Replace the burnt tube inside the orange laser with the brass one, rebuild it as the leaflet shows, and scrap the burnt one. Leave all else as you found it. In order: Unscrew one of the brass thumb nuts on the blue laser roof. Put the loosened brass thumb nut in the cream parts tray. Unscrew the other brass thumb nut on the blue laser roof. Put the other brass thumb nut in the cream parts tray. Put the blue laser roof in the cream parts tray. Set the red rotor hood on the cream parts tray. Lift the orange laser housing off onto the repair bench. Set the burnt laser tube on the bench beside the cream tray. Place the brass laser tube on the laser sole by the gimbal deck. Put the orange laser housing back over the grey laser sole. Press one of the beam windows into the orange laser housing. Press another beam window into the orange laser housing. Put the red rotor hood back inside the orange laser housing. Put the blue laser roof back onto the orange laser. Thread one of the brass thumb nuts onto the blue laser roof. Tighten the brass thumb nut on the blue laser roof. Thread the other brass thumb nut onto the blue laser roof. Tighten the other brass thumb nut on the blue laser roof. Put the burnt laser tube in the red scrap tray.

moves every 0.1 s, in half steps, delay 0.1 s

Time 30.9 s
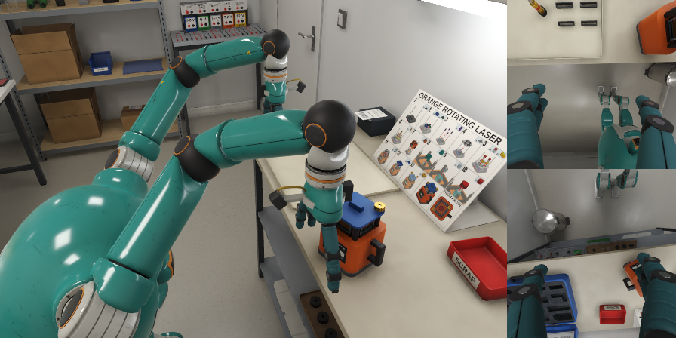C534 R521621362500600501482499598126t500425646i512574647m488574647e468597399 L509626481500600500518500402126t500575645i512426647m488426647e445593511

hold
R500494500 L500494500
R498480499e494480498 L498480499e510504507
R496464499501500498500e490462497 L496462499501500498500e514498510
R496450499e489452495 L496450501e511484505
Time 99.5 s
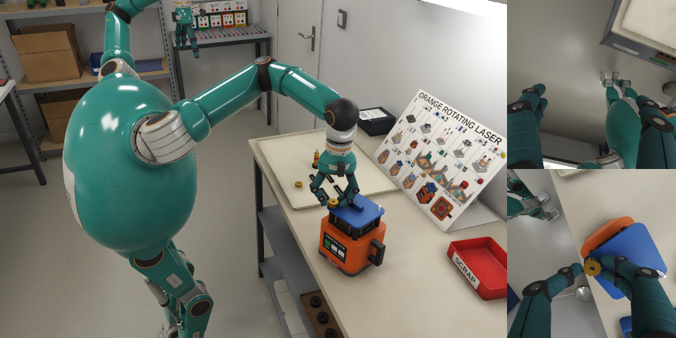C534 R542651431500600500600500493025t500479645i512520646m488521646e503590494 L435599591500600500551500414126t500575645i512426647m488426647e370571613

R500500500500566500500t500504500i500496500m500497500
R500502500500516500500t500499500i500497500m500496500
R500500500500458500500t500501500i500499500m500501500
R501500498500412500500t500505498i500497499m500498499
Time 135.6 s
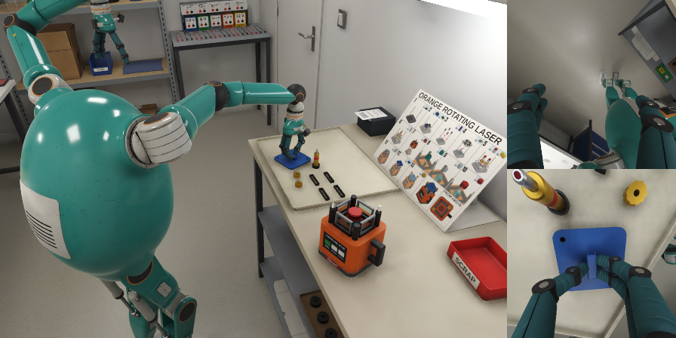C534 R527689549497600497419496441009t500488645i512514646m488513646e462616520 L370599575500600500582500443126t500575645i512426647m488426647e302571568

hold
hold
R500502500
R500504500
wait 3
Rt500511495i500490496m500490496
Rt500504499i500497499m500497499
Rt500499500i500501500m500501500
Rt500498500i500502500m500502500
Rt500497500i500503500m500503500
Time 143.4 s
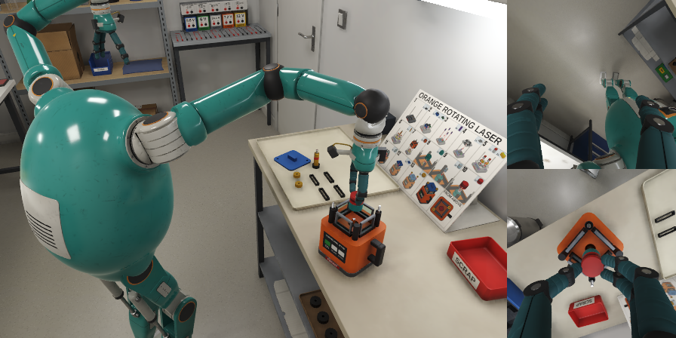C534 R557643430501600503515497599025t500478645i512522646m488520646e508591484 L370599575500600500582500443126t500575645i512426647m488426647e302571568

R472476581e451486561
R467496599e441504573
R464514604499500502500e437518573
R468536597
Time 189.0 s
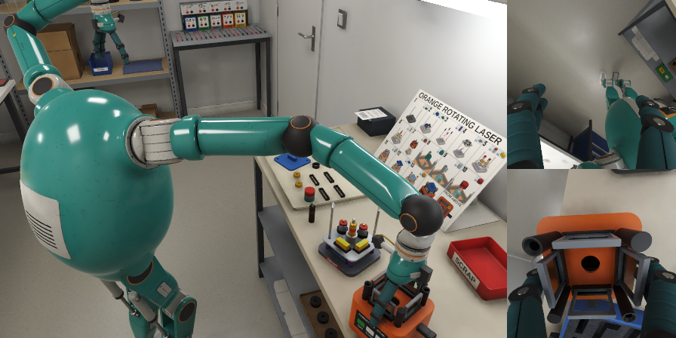C534 R567671372499600500581501559122t500428647i512568647m488568647e521604430 L370599575500600500582500443126t500575645i512426647m488426647e302571568

R498440499
R498414499
R498394501
R498386506
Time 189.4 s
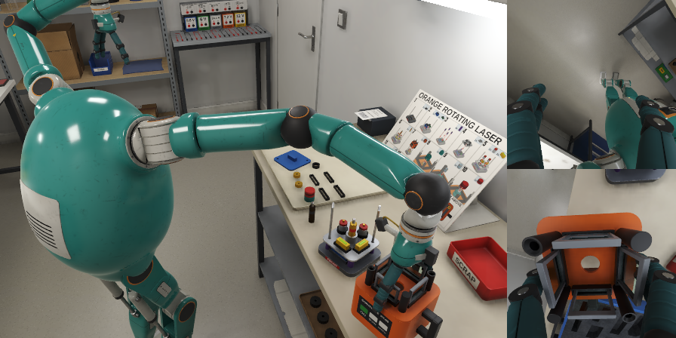C534 R567657372500600500581500559122t500428647i512568647m488568647e520598430 L370599575500600500582500443126t500575645i512426647m488426647e302571568

R497386512
R497392518
R497408524
R495430530
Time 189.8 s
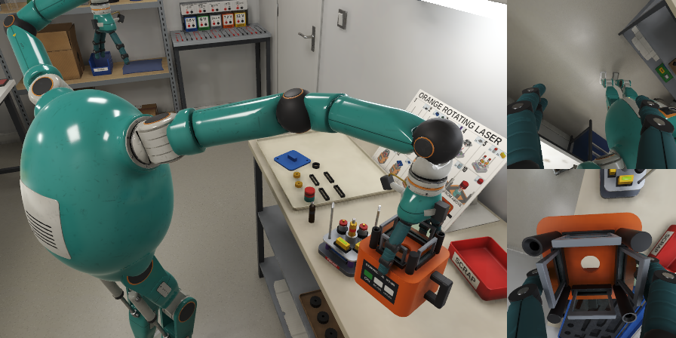C534 R567633375500600500581500559122t500428647i512568647m488568647e518588430 L370599575500600500582500443126t500575645i512426647m488426647e302571568

R496458536
R497480541
R495494544
R494498548499500502500
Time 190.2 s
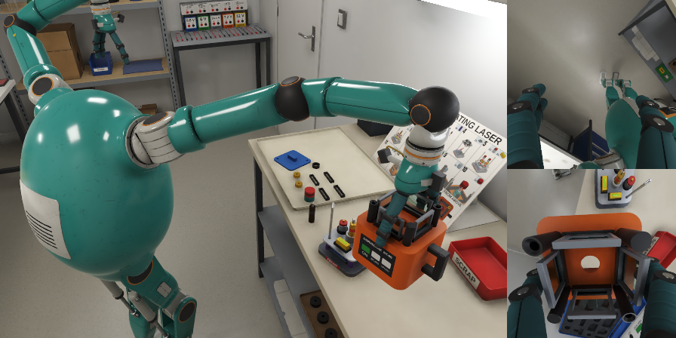C534 R566625383500600500581500559122t500428647i512568647m488568647e518584436 L370599575500600500582500443126t500575645i512426647m488426647e302571568

R495498553
R495498555e494490557
R494498557e488480557
R493498558e488484555
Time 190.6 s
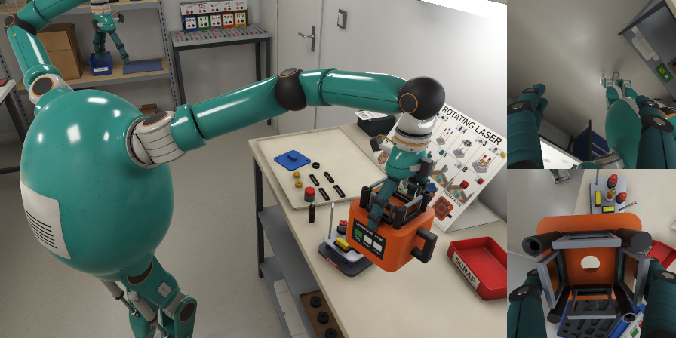C534 R565625394500600499581501559122t500428647i512568647m488568647e518583447 L370599575500600500582500443126t500575645i512426647m488426647e302571568

R492496556
R494498557
R495498555
R496498551
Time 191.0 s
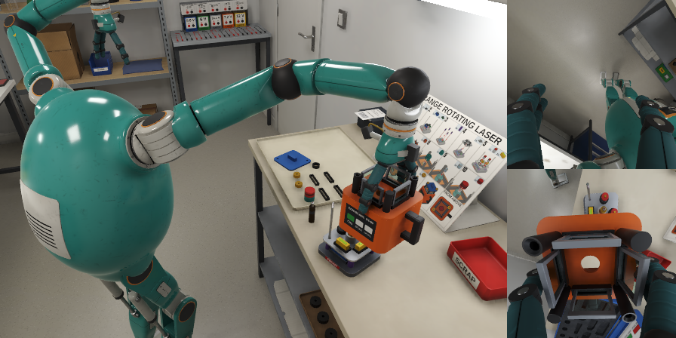C534 R564625406500600499581501559122t500428647i512568647m488568647e515582459 L370599575500600500582500443126t500575645i512426647m488426647e302571568

R495498546
R495498544
R495498538
R496496534
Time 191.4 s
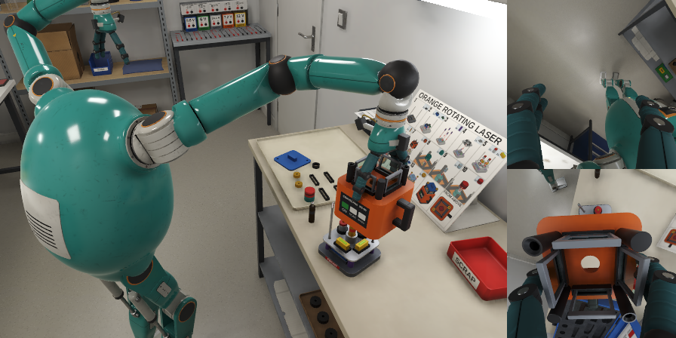C534 R563625416500600499581501559122t500428647i512568647m488568647e513582468 L370599575500600500582500443126t500575645i512426647m488426647e302571568

R496496528
R498498522
R498498514
R500498508
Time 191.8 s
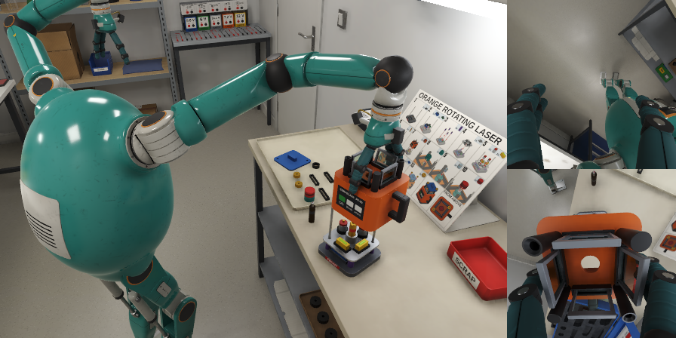C534 R562625422500600499581501559122t500428647i512568647m488568647e511582473 L370599575500600500582500443126t500575645i512426647m488426647e302571568

R499498504
hold
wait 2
R499502502
R496510505
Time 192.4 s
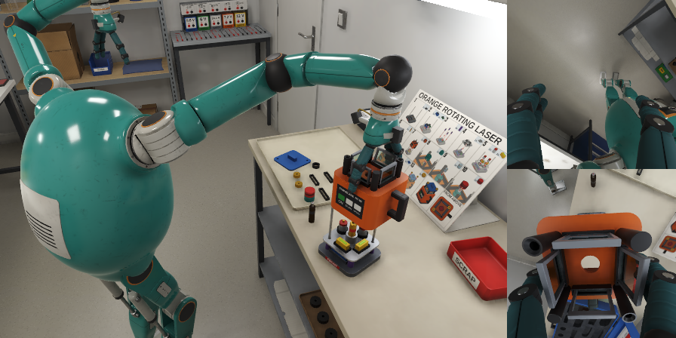C534 R562625422500600500581501559122t500428647i512568647m488568647e511582474 L370599575500600500582500443126t500575645i512426647m488426647e302571568

R493522508
R492530512
R489538516
R489546516
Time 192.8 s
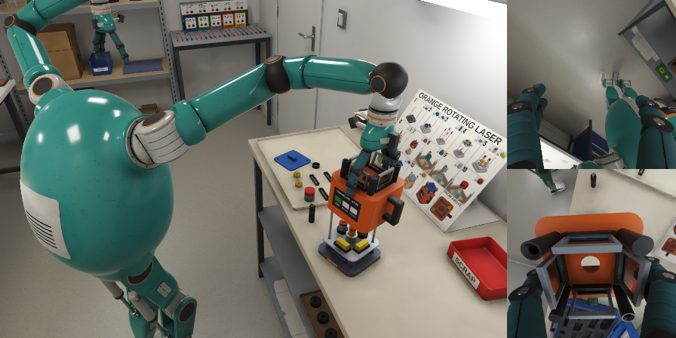C534 R561630424499600500581501559122t500428647i512568647m488568647e510585477 L370599575500600500582500443126t500575645i512426647m488426647e302571568

R489548516
R490548514
R493544510
R496540505
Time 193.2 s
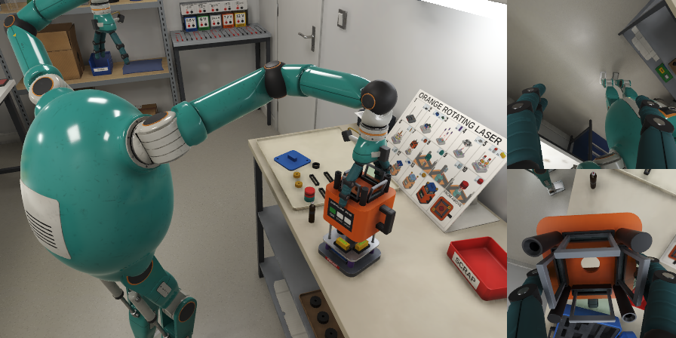C534 R559641427500600499581501559122t500428647i512568647m488568647e509590482 L370599575500600500582500443126t500575645i512426647m488426647e302571568

R499530504
R499522502
R498512499
R500508500
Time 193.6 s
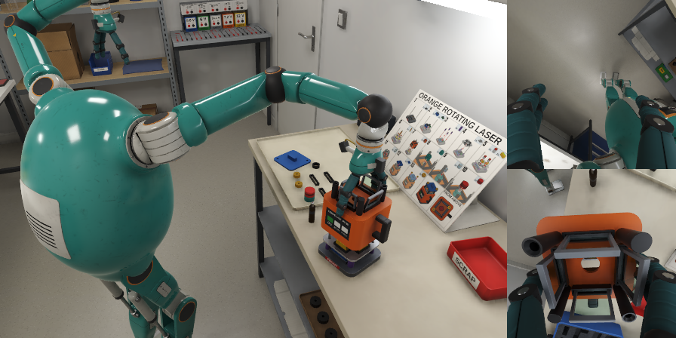C534 R558648428499600499581501559122t500428647i512568647m488568647e509594484 L370599575500600500582500443126t500575645i512426647m488426647e302571568

R500504500
R500504500
R500504500
R500504500
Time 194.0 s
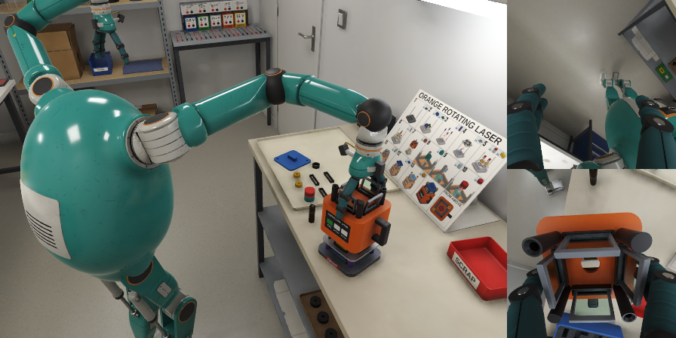C534 R558650428499600499581501559122t500428647i512568647m488568647e509595484 L370599575500600500582500443126t500575645i512426647m488426647e302571568

R500504500
R498504499
hold
hold
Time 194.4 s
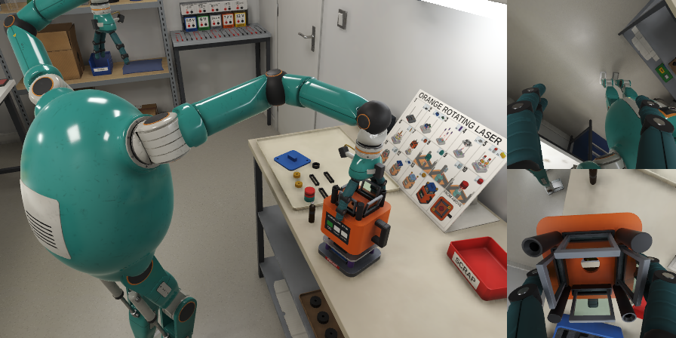C534 R558651428499600499581501559122t500428647i512568647m488568647e510596484 L370599575500600500582500443126t500575645i512426647m488426647e302571568

hold
R499502502
R499508502
R500514500
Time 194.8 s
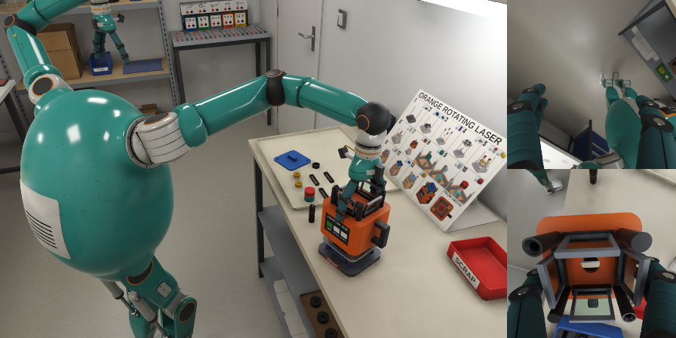C534 R558652428499600499581501559122t500428647i512568647m488568647e509596484 L370599575500600500582500443126t500575645i512426647m488426647e302571568

R500518500
R500522500
R500524500
R500526500
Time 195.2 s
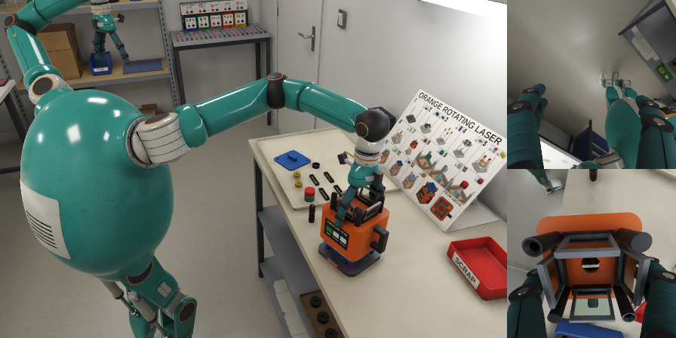C534 R558657428499600499581501559122t500428647i512568647m488568647e510599484 L370599575500600500582500443126t500575645i512426647m488426647e302571568

R500526500
R500524500
R500522500
R500520500
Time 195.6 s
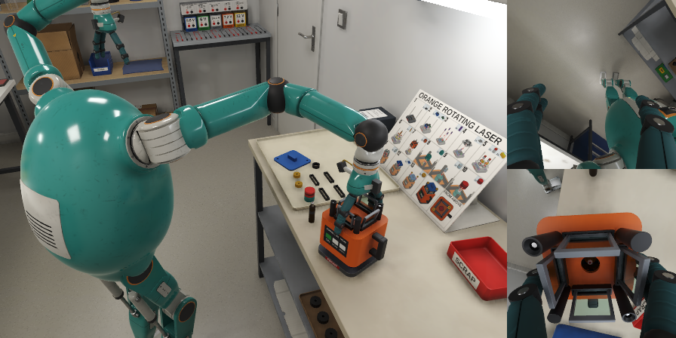C534 R558663428499600499581501559122t500428647i512568647m488568647e510602484 L370599575500600500582500443126t500575645i512426647m488426647e302571568

R500516500
R500510500
R500506500
R500504500
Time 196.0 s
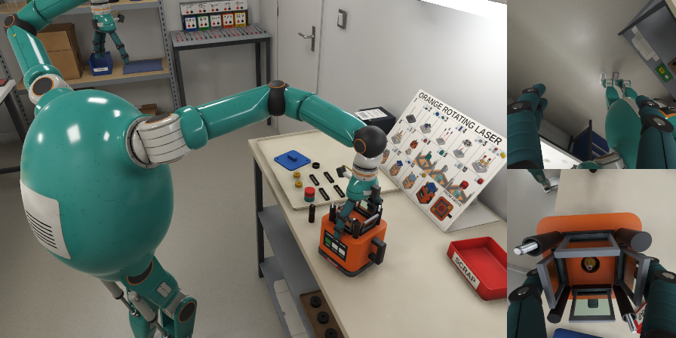C534 R558666428499600499581501559122t500428647i512568647m488568647e510604485 L370599575500600500582500443126t500575645i512426647m488426647e302571568

R500504500t500530505i500476503
R500504500
hold
R500502500
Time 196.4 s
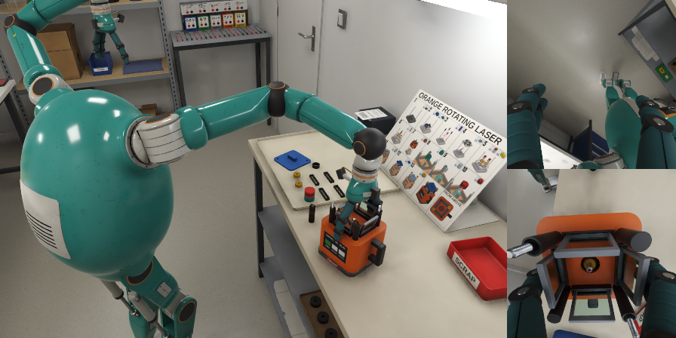C534 R558668428499600499581501559122t500428646i512568647m488568647e510605485 L370599575500600500582500443126t500575645i512426647m488426647e302571568

R500502500
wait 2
R500502500t500515504i500488502m500488502
Rt500499500i500500501m500500501
Rt500499500i500501500m500502500
Rt500498499i500503500m500503500
Rt500497499i500503500m500503500
Rt500493496i500510497m500508497
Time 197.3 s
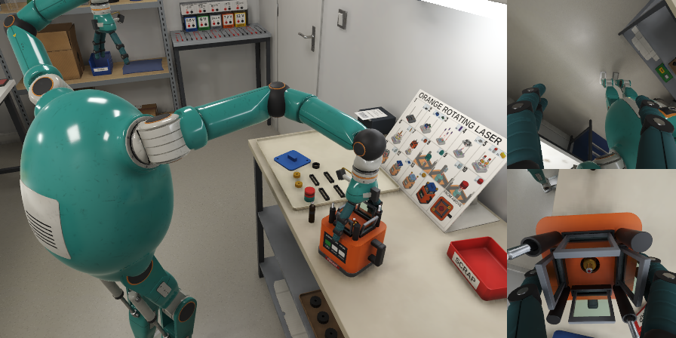C534 R558668428499600499581501559126t500425645i512571646m488571647e510605484 L370599575500600500582500443126t500575645i512426647m488426647e302571568

Rt500492496i500508498
Rt500497498m500506498
Ri500502499m500503499
hold
hold
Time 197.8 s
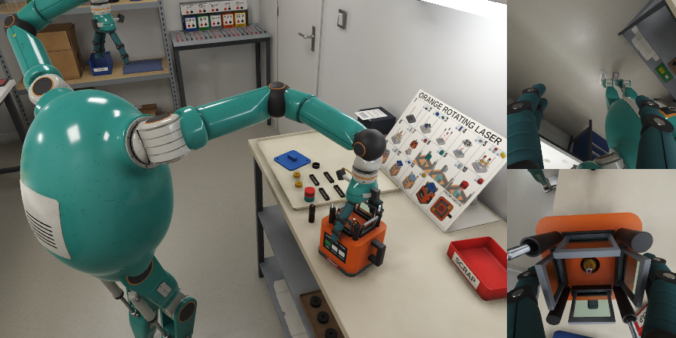C534 R558668428499600499581501559126t500420642i512579644m488579644e510605484 L370599575500600500582500443126t500575645i512426647m488426647e302571568

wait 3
R500484500
R500468500
R498450499
R500442500t500505503i500496502m500496502
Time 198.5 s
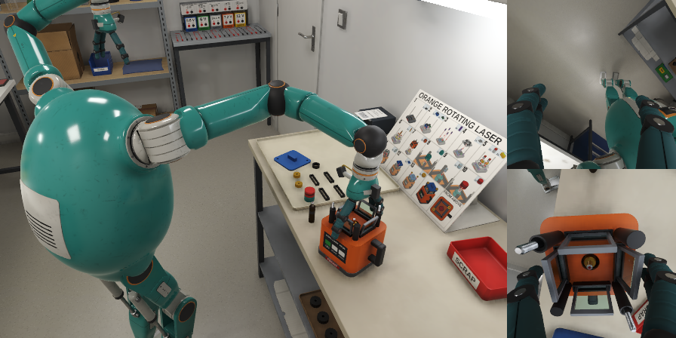C534 R558665428499600499581501559126t500420642i512579644m488579644e510603484 L370599575500600500582500443126t500575645i512426647m488426647e302571568

R500444500500492500500t500513503i500488503m500488503
R500452500500478500500
R500460500500454500500t500509501i500490501m500490501
R500464500500430500500t500502500i500487500m500488500
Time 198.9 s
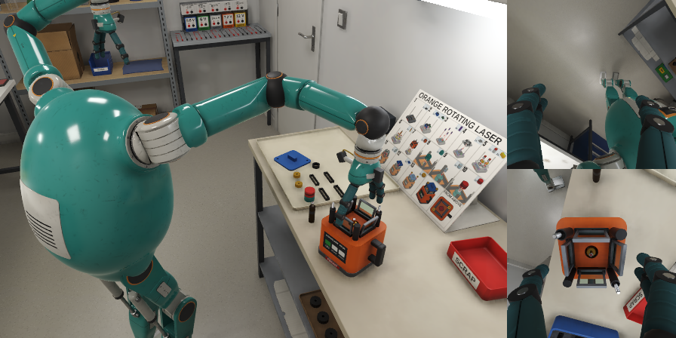C534 R558653428500600499576501565123t500430646i512570646m488570647e510597484 L370599575500600500582500443126t500575645i512426647m488426647e302571568

R498468501499418502500t500504500i500488500m500489500
R497468503500418500500t500508500i500488500m500489500
R493472510502418501500t500508500i500488500m500488500
R487480517501416502500t500508500i500488500m500488500e483466510
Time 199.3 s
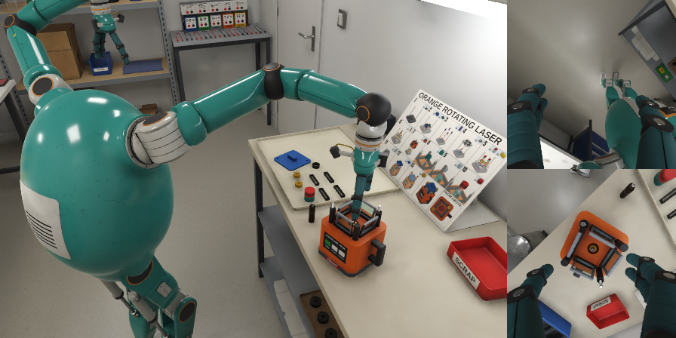C534 R558646428500600499530501595104t500436646i512557647m488557647e508591484 L370599575500600500582500443126t500575645i512426647m488426647e302571568

R485488523499416502500t500508500i500488500m500488500
R483496524500418500500t500508500i500488500m500488500
R483506524500424500500t500509500i500488500m500488500
R486514521500434500500t500509500i500488500m500488500
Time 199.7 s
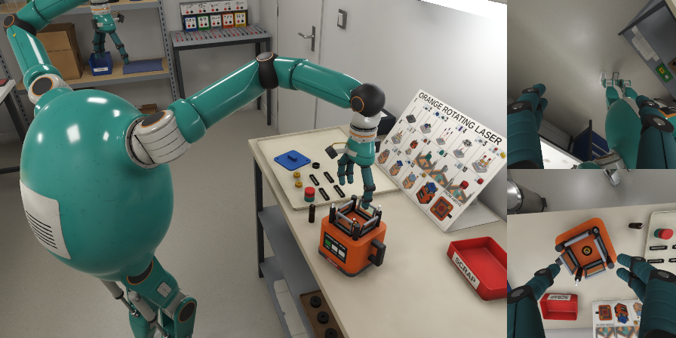C534 R555643433500600500469500595080t500446646i512543646m488544647e504585487 L370599575500600500582500443126t500575645i512426647m488426647e302571568

R490520514499458502500t500510500i500488500m500488500
R494524505t500510500i500488500m500488500
R499516502t500510500i500488500m500488500
R500506500t500511500i500488500m500488500
